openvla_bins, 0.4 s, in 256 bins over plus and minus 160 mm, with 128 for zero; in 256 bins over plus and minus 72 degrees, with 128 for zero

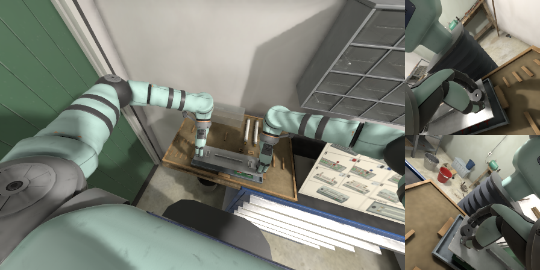R 234 126 553, -1 62 79, -35 74 -58, 31, tips 13 18 104, 20 61 105, 5 61 105. L -12 68 597, 0 61 80, 2 -80 61, 31, tips 12 -18 105, 20 -61 106, 5 -61 105. Base. Head 18 52. Camera 1560, 0 -61 -79

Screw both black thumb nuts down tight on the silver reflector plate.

128 128 128 128 99 91 97 128 128 128 128 128 128 128 128 128 127 128 128 128 98 89 96 128 128 128 128 128 128 128 128 128 128 128 128 128 128
